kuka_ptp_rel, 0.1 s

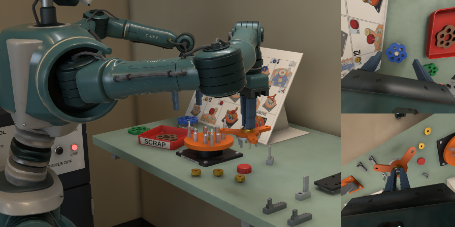R joints 101 51 -92 107 -82 94 -125, 443 -223 174, 1 0 -100, -1 100 0, 11. L joints 104 52 -116 82 -79 76 -49, 522 343 82, 0 -1 -100, -97 -24 0, 85. Torso joints 391. Base. Camera -191 -1375 554, 34 90 -26, 93 -36 -4

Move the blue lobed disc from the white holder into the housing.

R: GRIP(0.4)
L: PTP_REL {A1 -1.08, A2 -0.29, A3 -0.08, A4 -0.58, A5 -0.27, A6 -0.96, A7 -0.19}
